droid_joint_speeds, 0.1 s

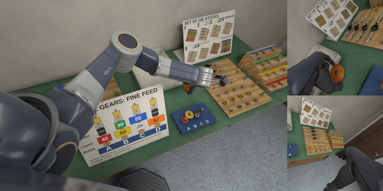R joints 78 80 -44 102 77 -101 13, 432 -402 451, 0 0 -100, 100 0 0, 96, tips 15 -12 123, 21 106 124, 4 106 125, -13 107 122, -28 104 102. L joints -2 82 -113 57 54 -64 95, 615 -12 140, 0 1 -100, -96 -29 0, 33, tips 15 -14 124, 15 -79 125, 6 -45 63, -10 -43 56, -22 -42 51. Torso joints 737. Base. Head 24 56. Camera 101 26 736, 52 23 -83, 40 -92 0

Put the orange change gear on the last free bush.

[0.00, -0.02, -0.02, 0.01, -0.02, 0.01, 0.00, 0.00, 0.000, 0.000, 0.000, 0.000, 0.000, 0.000, 0.000, 0.000, 0.000, 0.000, 0.000, 0.000, 0.000, 0.000, 0.000, -0.61, -0.27, 0.06, -0.52, -0.06, 0.02, 0.10, 0.82, 0.000, 0.000, 0.000, 0.000, 0.000, 0.000, 0.000, 0.000, 0.000, 0.000, 0.000, 0.000, 0.000, 0.000, 0.000, 0.009, 0.000, 0.000, 0.00, 0.00, 0.00]
